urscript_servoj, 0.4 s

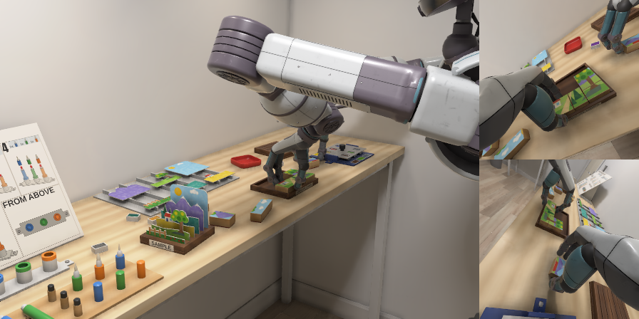R joints 53 90 -36 108 117 -54 -58, 568 -473 32, 0 0 -100, 46 89 0, 62, tips 21 17 153, 30 99 155, 6 99 155. L joints 133 6 -115 117 52 -70 109, 574 -208 36, 1 0 -100, -97 26 -1, 40, tips 21 -26 153, 30 -86 155, 6 -87 154. Torso joints 407. Base. Camera 150 1229 571, 36 -89 -30, -93 -37 0
servoj([0.9240, 1.5697, -0.6331, 1.8880, 2.0466, -0.9340, -1.0036]) # right
rq_move(121) # right
set_thumb([0.021, 0.017, 0.153]) # right
set_index([0.030, 0.099, 0.155]) # right
set_middle([0.006, 0.099, 0.155]) # right
servoj([2.3289, 0.1007, -2.0139, 2.0390, 0.9029, -1.2276, 1.9071]) # left
rq_move(169) # left
set_thumb([0.021, -0.026, 0.153]) # left
set_index([0.030, -0.086, 0.155]) # left
set_middle([0.006, -0.087, 0.154]) # left
set_torso([0.407])
set_base([0.000, 0.000, 0.0000])

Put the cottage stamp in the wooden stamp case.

rq_move(155) # right
set_thumb([0.021, 0.025, 0.153]) # right
set_index([0.030, 0.091, 0.155]) # right
set_middle([0.006, 0.091, 0.155]) # right
servoj([2.3284, 0.1007, -2.0133, 2.0385, 0.9031, -1.2280, 1.9062]) # left
rq_move(163) # left
set_thumb([0.021, -0.024, 0.153]) # left
set_index([0.030, -0.087, 0.155]) # left
set_middle([0.006, -0.089, 0.154]) # left
set_base([0.000, 0.000, -0.0001])
